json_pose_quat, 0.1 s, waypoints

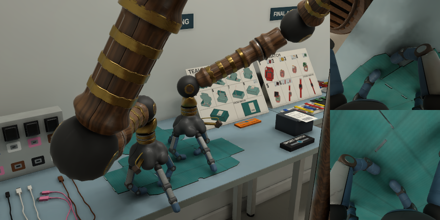R 616 -52 2, -2 0 -100, -1 100 0, 37, tips 0 -28 162, 146 0 157, 0 29 161, -146 0 157. L 503 172 2, 0 -7 -100, -1 100 -7, 40, tips 0 31 163, 146 0 158, 0 -29 163, -146 0 157. Base. Camera -293 558 590, 82 -46 -34, -50 -87 -4
{"right": {"position": [0.616, -0.052, 0.002], "rotation": [0.011, 0.003, -1.000, 0.000], "gripper": 0.037, "thumb": [0.000, -0.028, 0.162], "index": [0.146, 0.000, 0.157], "middle": [0.000, 0.029, 0.161], "ring": [-0.146, 0.000, 0.157]}, "left": {"position": [0.503, 0.172, 0.002], "rotation": [0.001, -0.007, 0.999, -0.034], "gripper": 0.040, "thumb": [0.000, 0.031, 0.163], "index": [0.146, 0.000, 0.158], "middle": [0.000, -0.029, 0.163], "ring": [-0.146, 0.000, 0.157]}, "base": [0.000, 0.000, 0.000]}

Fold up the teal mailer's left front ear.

{"right": {"position": [0.614, -0.055, -0.010], "rotation": [0.011, 0.008, -1.000, 0.000], "gripper": 0.072, "thumb": [0.000, -0.045, 0.173], "index": [0.147, 0.000, 0.156], "middle": [0.000, 0.046, 0.173], "ring": [-0.145, 0.000, 0.158]}, "left": {"position": [0.503, 0.167, 0.008], "rotation": [0.000, -0.006, 0.999, -0.036], "thumb": [0.000, 0.030, 0.163], "index": [0.146, 0.000, 0.157], "middle": [0.000, -0.030, 0.163]}}
